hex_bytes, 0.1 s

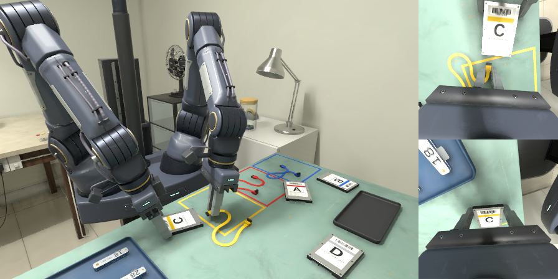R -120 396 499, 31 94 14, -40 0 92, 69. L 5 382 535, -15 99 -7, -39 0 92, 13. Camera 1262, -1 35 94, 100 1 0

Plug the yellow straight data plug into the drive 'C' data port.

800800800800800800753800800800800800800FFB
